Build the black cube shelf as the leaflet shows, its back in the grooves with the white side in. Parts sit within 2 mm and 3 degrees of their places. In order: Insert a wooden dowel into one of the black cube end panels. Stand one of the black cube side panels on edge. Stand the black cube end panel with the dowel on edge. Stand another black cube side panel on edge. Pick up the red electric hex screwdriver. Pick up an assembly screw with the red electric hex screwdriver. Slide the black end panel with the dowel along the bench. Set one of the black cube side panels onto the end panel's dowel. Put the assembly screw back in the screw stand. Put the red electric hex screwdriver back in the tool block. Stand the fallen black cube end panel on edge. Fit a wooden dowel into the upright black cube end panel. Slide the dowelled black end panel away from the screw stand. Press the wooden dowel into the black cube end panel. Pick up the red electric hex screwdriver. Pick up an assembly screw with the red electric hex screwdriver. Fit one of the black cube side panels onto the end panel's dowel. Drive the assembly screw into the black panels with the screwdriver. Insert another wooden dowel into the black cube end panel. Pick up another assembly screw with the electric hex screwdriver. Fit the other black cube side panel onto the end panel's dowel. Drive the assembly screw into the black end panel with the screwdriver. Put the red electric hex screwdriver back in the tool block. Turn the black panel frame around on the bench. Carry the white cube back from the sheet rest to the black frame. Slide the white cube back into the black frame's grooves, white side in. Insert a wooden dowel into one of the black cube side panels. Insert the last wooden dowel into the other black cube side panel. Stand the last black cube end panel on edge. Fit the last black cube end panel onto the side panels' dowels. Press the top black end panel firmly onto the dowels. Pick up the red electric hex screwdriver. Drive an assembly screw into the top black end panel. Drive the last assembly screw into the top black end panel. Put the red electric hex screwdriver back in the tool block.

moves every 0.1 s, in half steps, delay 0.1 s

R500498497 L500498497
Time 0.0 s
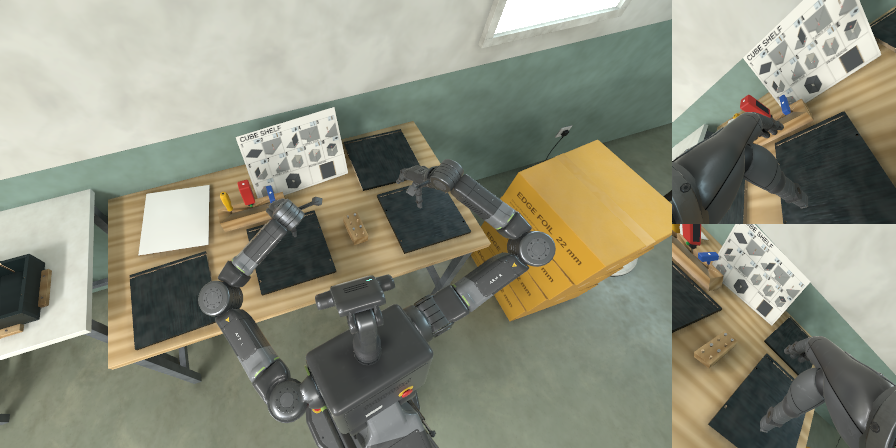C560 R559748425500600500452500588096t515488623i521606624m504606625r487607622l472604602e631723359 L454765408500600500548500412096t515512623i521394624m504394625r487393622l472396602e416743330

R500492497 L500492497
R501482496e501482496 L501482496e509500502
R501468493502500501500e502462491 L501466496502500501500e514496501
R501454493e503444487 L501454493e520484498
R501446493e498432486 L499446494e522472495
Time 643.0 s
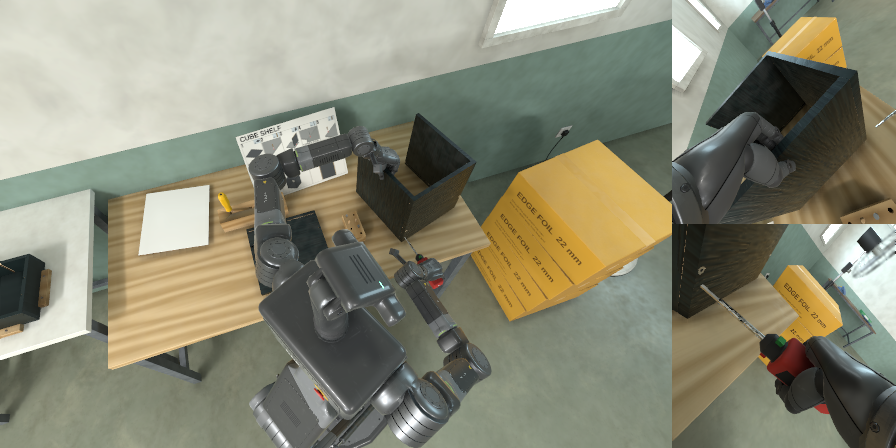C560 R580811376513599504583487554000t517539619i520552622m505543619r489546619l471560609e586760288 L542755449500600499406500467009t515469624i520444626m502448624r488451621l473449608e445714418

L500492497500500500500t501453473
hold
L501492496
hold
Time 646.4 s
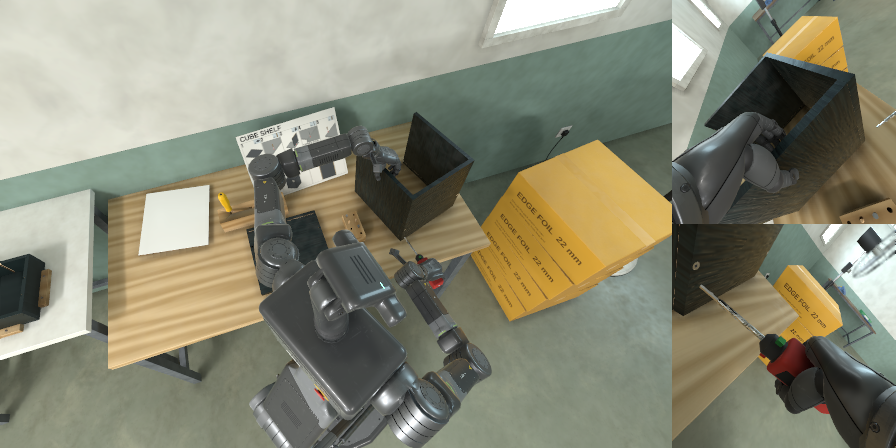C560 R581811376513599504583487554000t517539619i520552622m505543619r489546619l471561609e586760287 L541755449500600499406500466040t515481625i521426626m504426625r488425621l473423609e445714418

R528444487495482478500 L503488493
R521424515493476471500e529462521 L500484497
R515424530491476470500e524458534 L498486499
R510420539492476468500e520456542 L498486499
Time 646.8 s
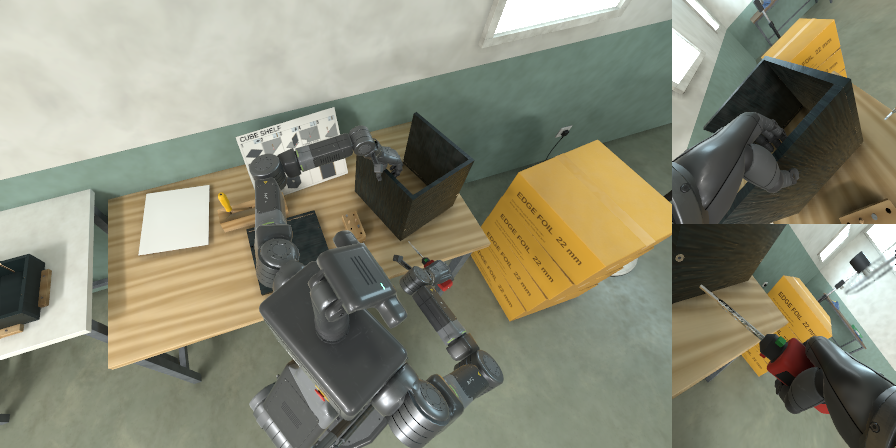C560 R587803372525597503575479562000t517539619i520552622m505543619r489546619l471561609e592757284 L542754448500600499405499468040t515481625i521426626m504426625r488425621l473423609e445714418

R510422536491474467500e518458538 L500486497
R511422534492474468500e518456535 L501484496
R511422534492474468500e518454532 L501484496
R512422536492476468500e516452531 L501484496
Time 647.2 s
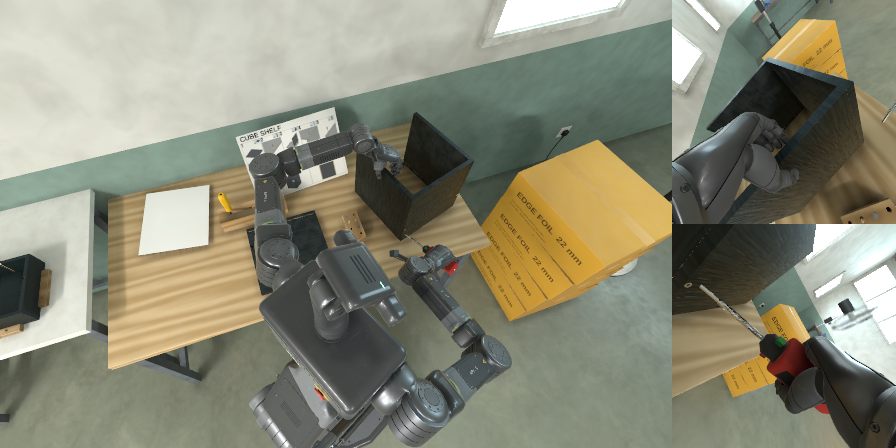C560 R589790379543590503560469574000t517539619i520552622m505543619r489546619l471561609e596749291 L542752449500600499405499467040t515481625i521426626m504426625r488425621l473423609e446713418

R512422536492474468500e516452528 L500486497
R512424536492474468500e516450525 L500486497
R511424534492474468500e518448522 L500486497
R512424533494476469500e516448521 L501484496
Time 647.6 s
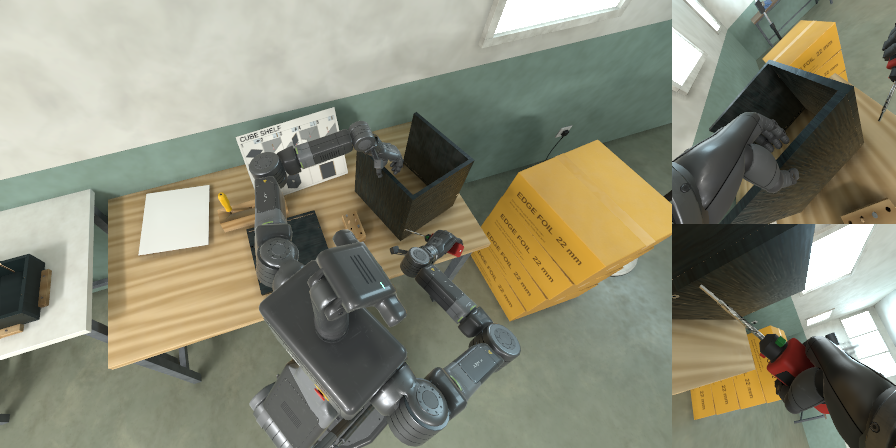C560 R593774387562578508536462585000t517539619i520552622m505543619r489546619l471561609e599739297 L542749448500600499405499468040t515481625i521426626m504426625r488425621l473423609e446712418

R514424534494474469500e516448518 L501486496
R514424534494474469500e516448513 L500486497
R514424534492474468500e514446511 L500486497
R514424534492476468500e514442511 L500484497
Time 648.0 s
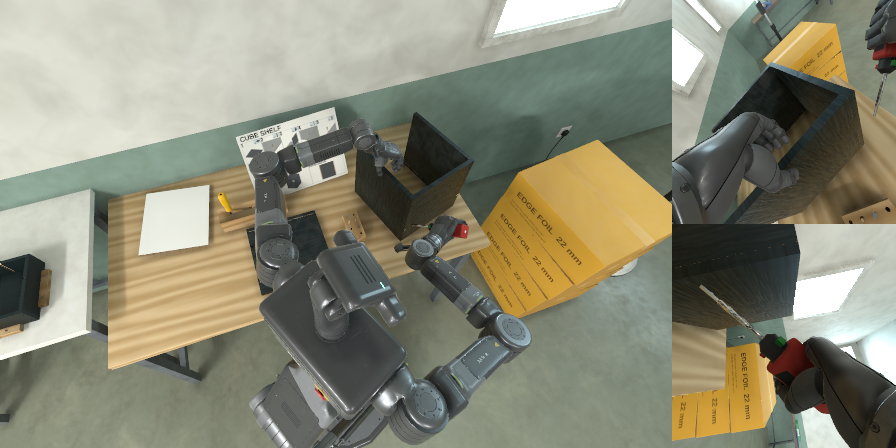C560 R596759395575564517513461591000t517539619i520552622m505543619r489546619l471561609e602729300 L542747448500600499405499468040t515481625i521426626m504426625r488425621l473423609e446712418

R515424533492476468500 L498486496
R515426533492474468500 L498486496
R515424533492474468500 L500484497
R515424533494474469500 L501484496
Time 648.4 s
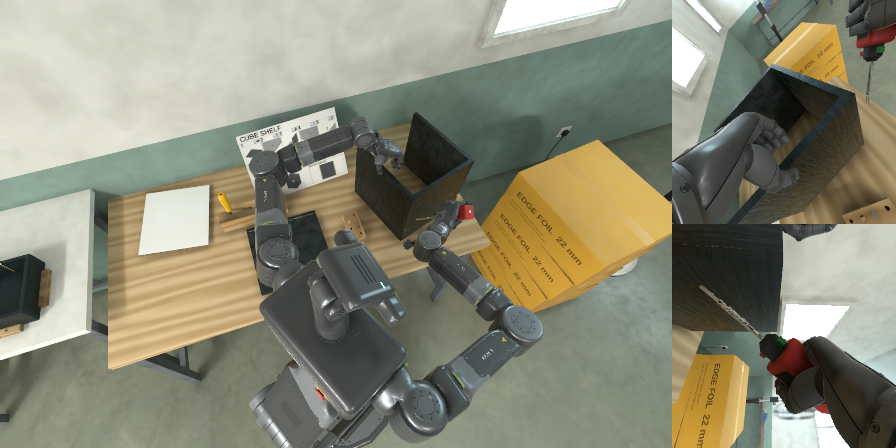C560 R599745402584547527489466593000t517539619i520552622m505543619r489546619l472561609e605719301 L542745448500600499405500468040t515481625i521426626m504426625r488425621l473423609e446711419

R515424533494474469500e510438500 L501486496
R516426531492474468500 L500488497
R516424531492474468500 L500486497
R516422531492474468500 L500484497
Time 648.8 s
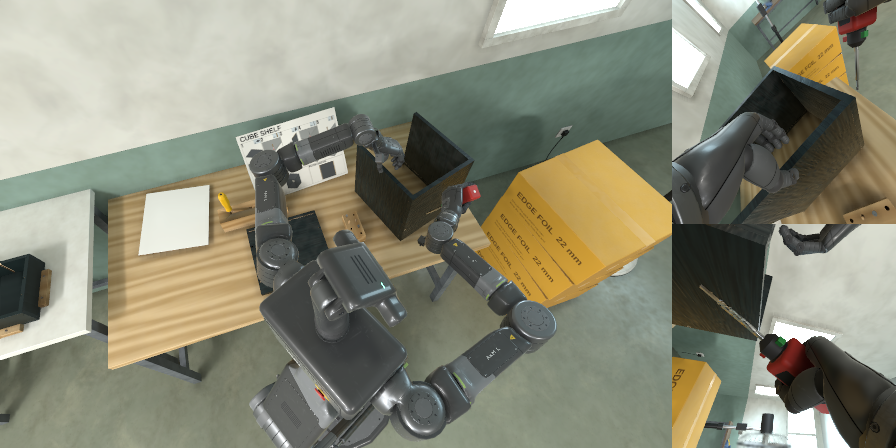C560 R602730410587530540467475591000t517539619i520552622m505543619r489546619l472561609e607707301 L542743448500600499405499468040t515481625i521426626m504426625r488425621l473423609e447710419

R518424532492474468500t502527486r500500501l500497500 L500484497
R518424532492474468500e500440497 L500486497
R518424532493476471500e496440499 L498486496
R516422531493474471500r500501500l500496499e493434499 L498486496
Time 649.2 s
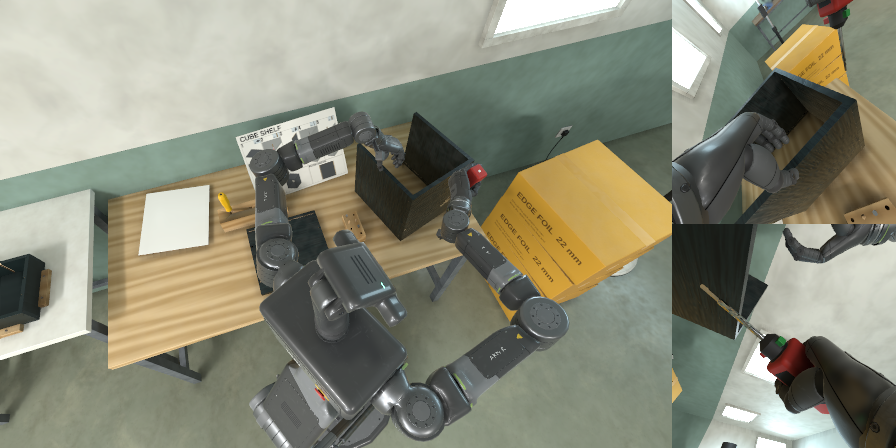C560 R605716417584513553448490585000t518539619i520552622m505543619r488547620l471560610e608697300 L542740449500600499405499468040t515481625i521426626m504426625r488425621l473423609e447710419

R516428531491474470500 L498488496
R514436524493478474500 L500486497
R512452517495486481500t501527487r500497498 L501490496
R507472508498492490500
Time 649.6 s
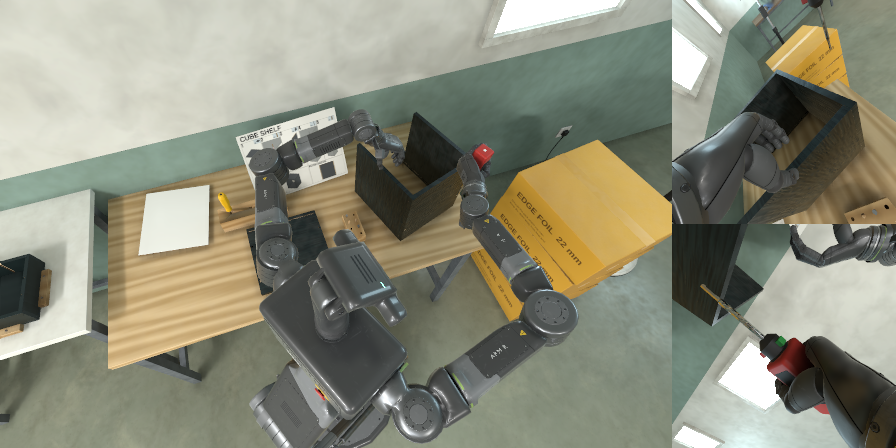C560 R607703424576501564436504576000t518539619i520552622m505543619r488548620l471560609e606686300 L542739448500600499405500468040t515481625i521426626m504426625r488425621l473423609e447709419

hold
Ri499477489r500500501 L500496497
hold
hold
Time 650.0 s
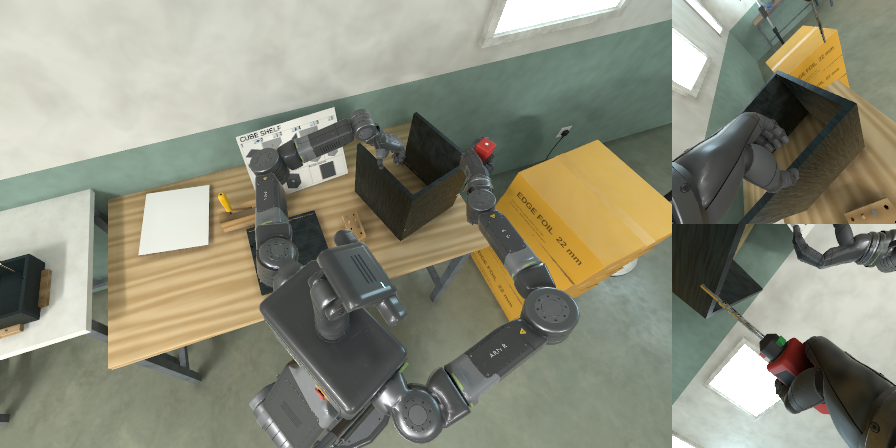C560 R608699426573497568432510573000t518539619i520552622m505543619r488546619l471560609e606684300 L542738448500600499405499468040t515481625i521426626m504426625r488425621l473423609e447709419

Rt500527486r500501500l500497500
hold
R499496494
Rr500497499l501495499
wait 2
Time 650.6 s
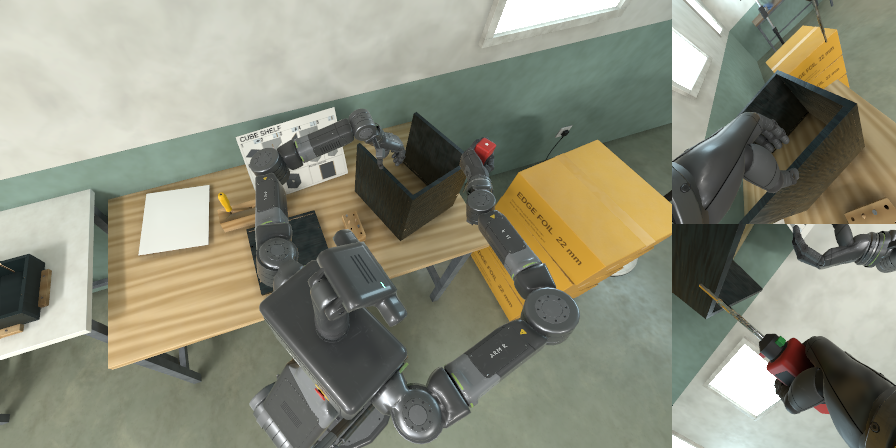C560 R608699426573497568432509573000t518539619i521552622m505543619r488547620l472560610e606684300 L542738448500600499405499468040t515481625i521426626m504426625r488425621l473423609e447709419

Rr500502501 B500500502
B500501508
B500502517
Rr500499499 B500503526
B501505535
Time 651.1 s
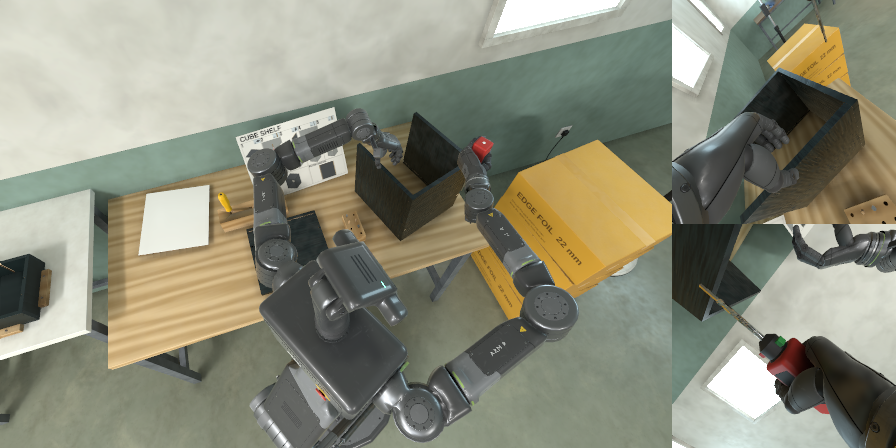C560 R606699428572497570431509571000t518539619i521552622m505543619r488548621l472560610e606684302 L539738449500600499406499466040t515481625i521426626m504426625r488425621l473423609e444709418

R498496496 B501506544
Rr501498499 B501507552
B500507559
B500508566
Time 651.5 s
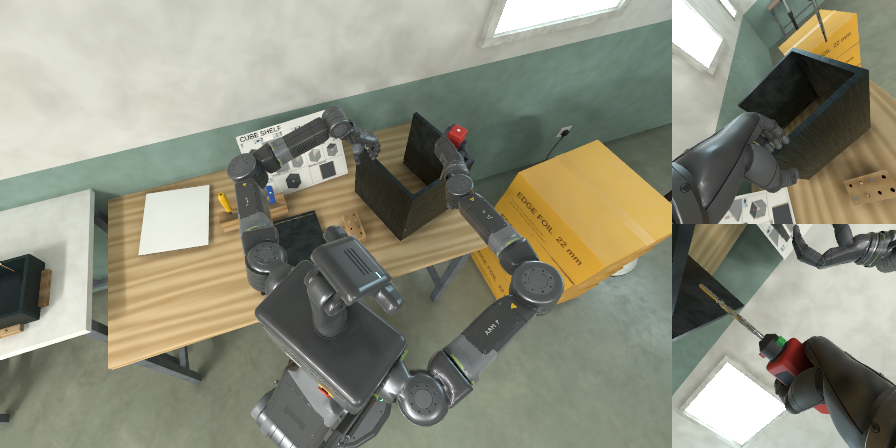C560 R588699442563497578423509563000t518539619i521552622m505543619r488547620l472560610e603684317 L519738455500600499411499455040t515481625i521426626m504426625r488425621l473423609e429709413

B500509572
B501510576
B501510580
B501511583
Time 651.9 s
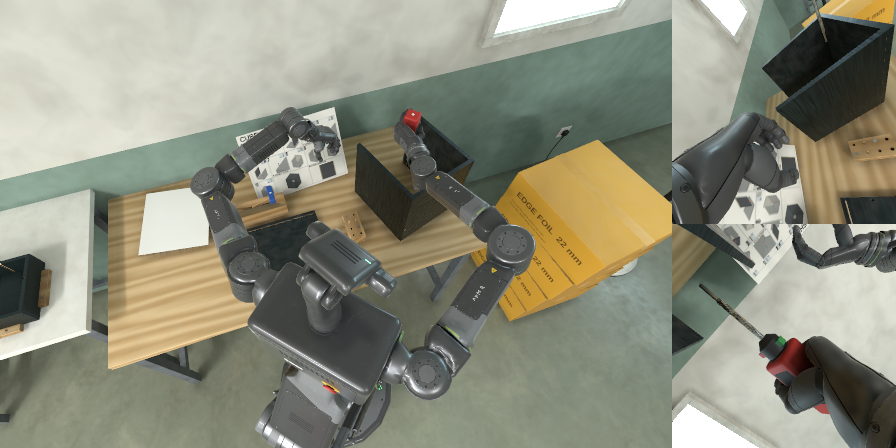C560 R554699460546497589412509546000t518539619i521552622m505543619r489546619l472560610e594683340 L484738459500600499422500438040t515481625i521426626m504426625r488425621l473423609e404709399

B501511586
B501511587
B500511585
L504496495502500501500 B500511585
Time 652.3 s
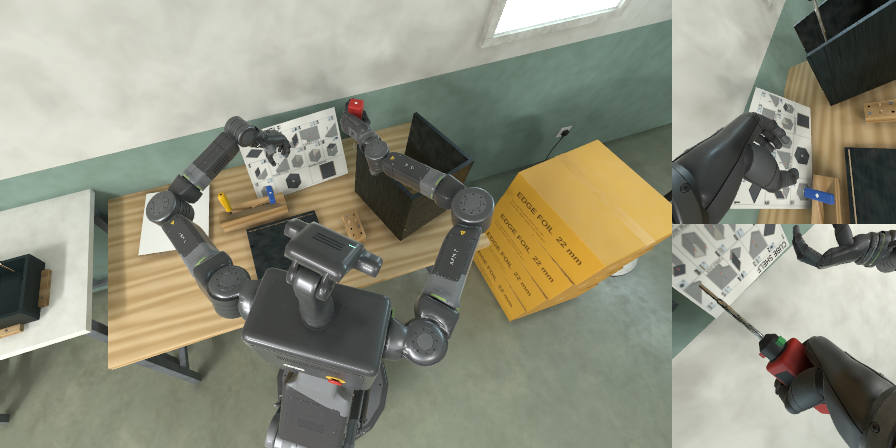C560 R509699472523497597403510523000t518539619i521552622m505543619r489546619l472560610e578684366 L442738455501600499439499421040t515481625i521426626m504426625r488425621l473423609e379709377

Rt500527487r499500500l501495499 B500511583
B501510581
B501510576
B501509571
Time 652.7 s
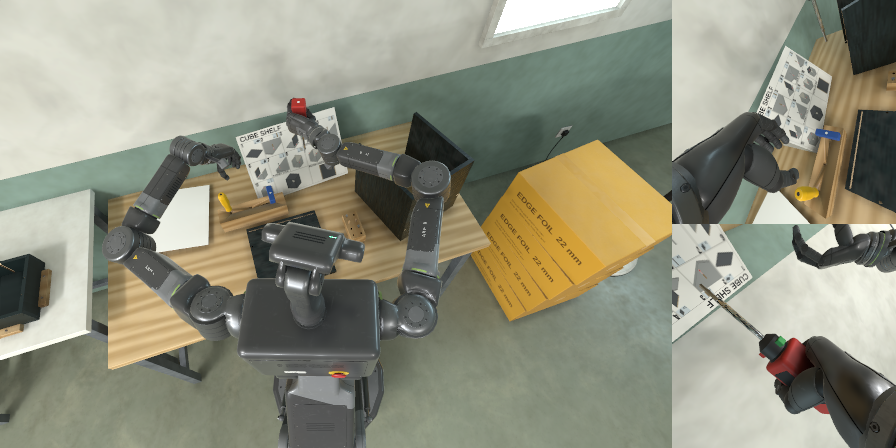C560 R464699473499497600400509499000t518539619i521552622m505543619r488547620l472560610e556683386 L403738440500600500460500408040t515481625i521426626m504426625r488425621l473423609e360709350

Rr500501501 B500508566
B500507559
B500507552
L503496497 B501506544
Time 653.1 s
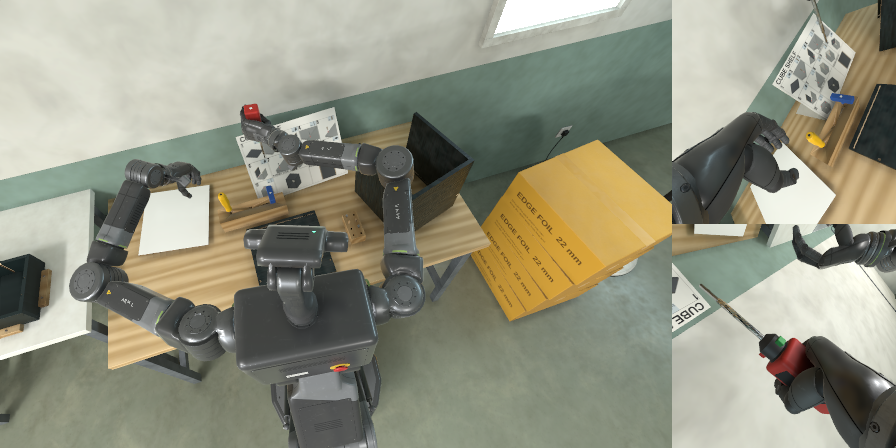C560 R428699466480497598402509480000t518539619i521552622m505543619r488548620l472560610e535684398 L375738422500600500478500402040t515481625i521426626m504426625r488425621l473423609e350709325

B501505535
B501503527
B500502518
hold
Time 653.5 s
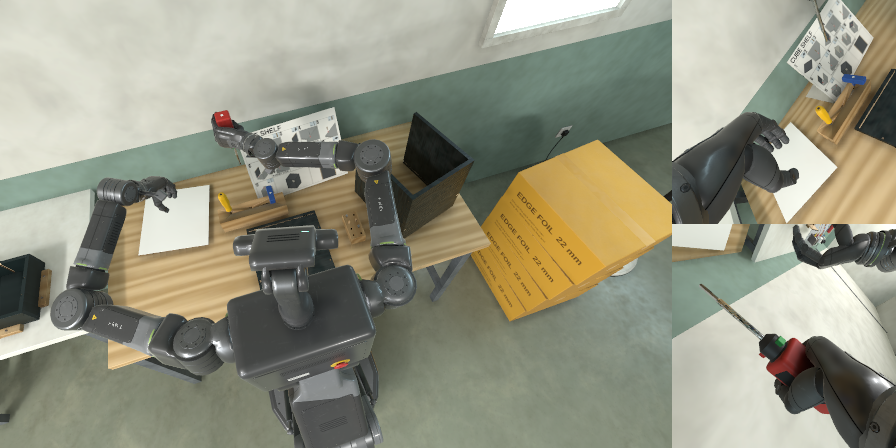C560 R409699459470497595405510470000t518539619i521552622m505543619r488548621l472560610e522684403 L360738409500600500489500401040t515481625i521426626m504426625r488425621l473423609e346709311

hold
hold
hold
hold
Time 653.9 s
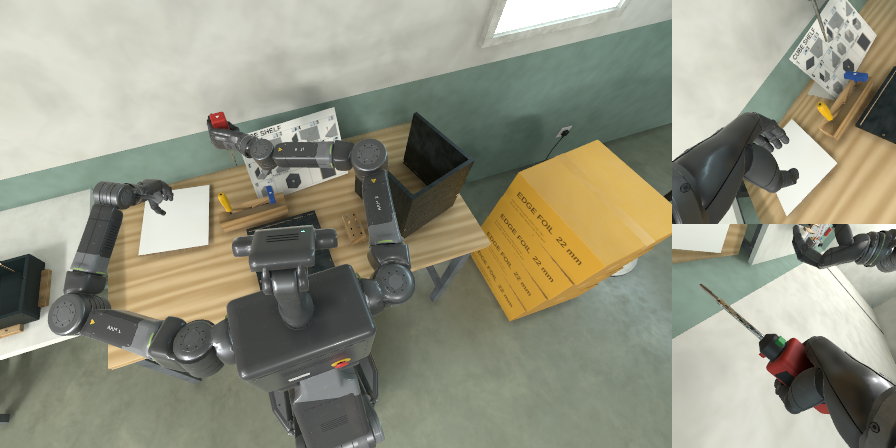C560 R407699458468497595405509469000t518539619i521552622m505543619r488548621l472560610e521684404 L359738407500600500490500400040t515481625i521426625m504426625r488425621l473423609e346709309

hold
hold
hold
hold
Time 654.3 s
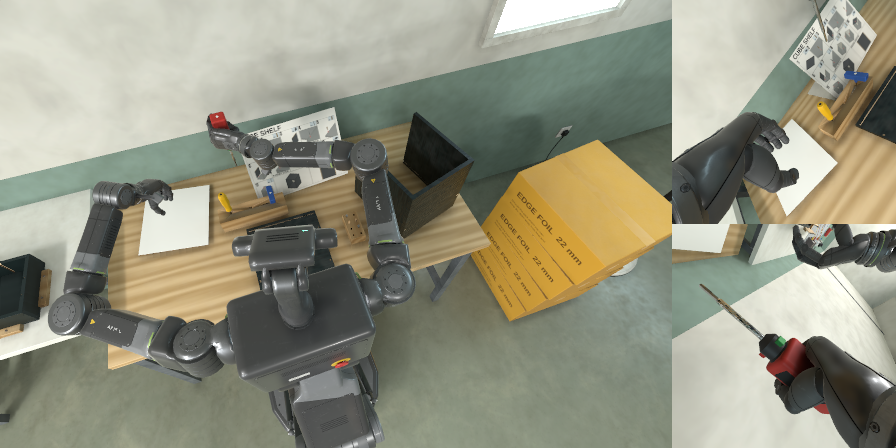C560 R407699458468497595406509469000t518539619i521552622m505543619r488548621l472560610e521684404 L359738407500600500490500400040t515481625i521426626m504426625r488425621l473423609e346709309

R504518498
R501544498
R501576498
R502590501
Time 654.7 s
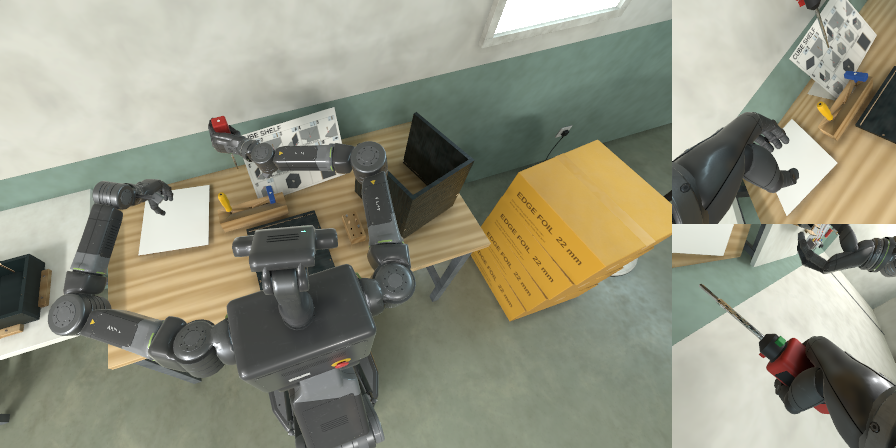C560 R407704458468497595406509469000t518539619i521552622m505543619r488548621l472560610e521687404 L359738407500600500490500400040t515481625i521426626m504426625r488425621l473423609e346709309

R503604500
R503604500e492588501
R501604498e488584496
R500602497e488586490
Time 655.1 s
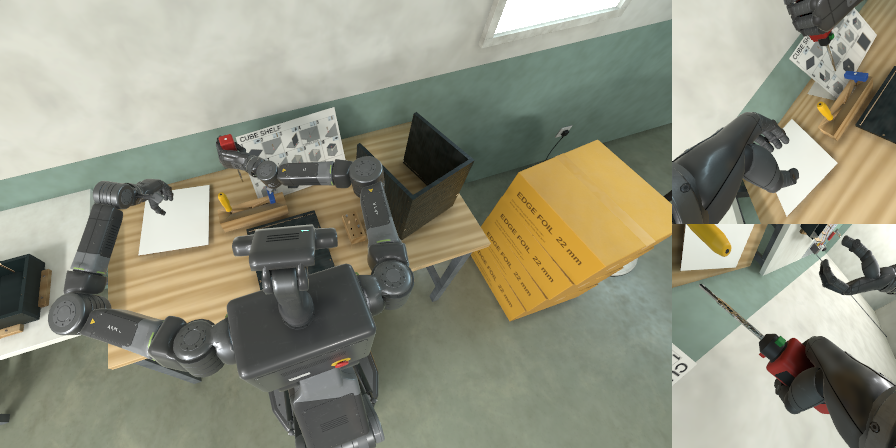C560 R407724459468497595405509469000t518539619i521552622m505543619r488548621l472560610e520704405 L359738407500600500490500400040t515481625i521426626m504426625r488425621l473423609e346709309

R500604497498500499500e486588486
R501606498e484586482
R500604500e483586476
R501600498e483584471
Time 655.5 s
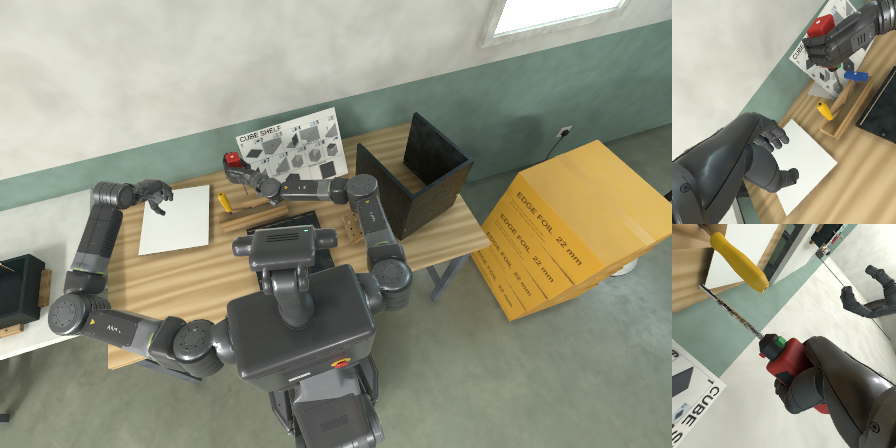C560 R406745459469498595405510469000t518539619i521552622m505543619r488548621l472560610e518720403 L359738407500600500490500400040t515481625i521426626m504426625r488425621l473423609e346709309

R503584497e484570472
R504560498t499527487i499477488r501499499e488548477
R503532500e490526487
R501510498e494508495
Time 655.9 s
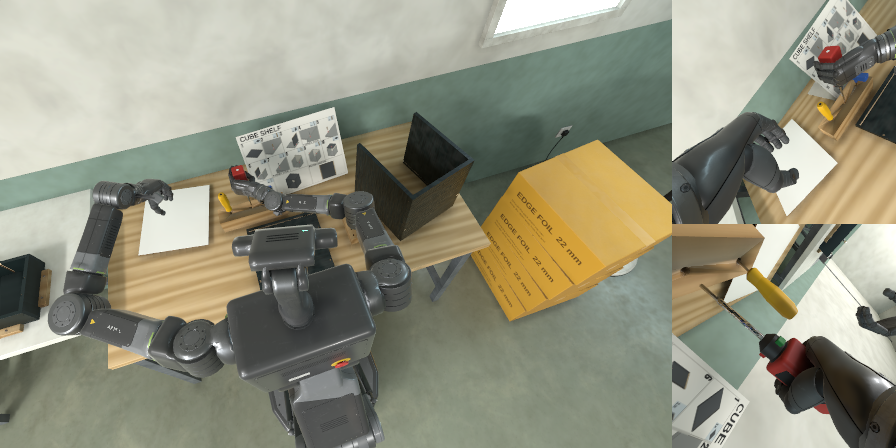C560 R406761459469498595405510469000t518539619i520551622m505543619r488547620l472560610e516734398 L359738407500600500490500400040t515481625i521426626m504426625r488425621l473423609e346709309

Ri500479490r500498499
hold
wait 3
R503494500
hold
